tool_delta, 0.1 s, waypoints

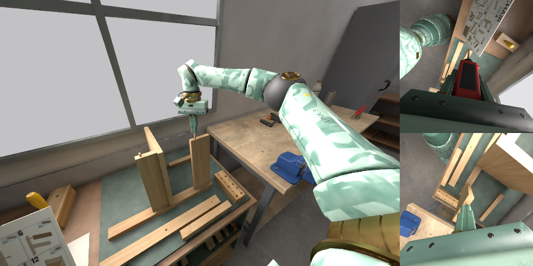R -23 280 471, 4 99 -11, -97 7 25, 0. L -443 130 105, 20 96 19, -68 0 74, 42. Base. Head -31 32. Camera 656, 0 53 85, 100 0 0

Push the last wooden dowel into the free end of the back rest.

R499500512500499500501 L499499498500500500490 B500500499
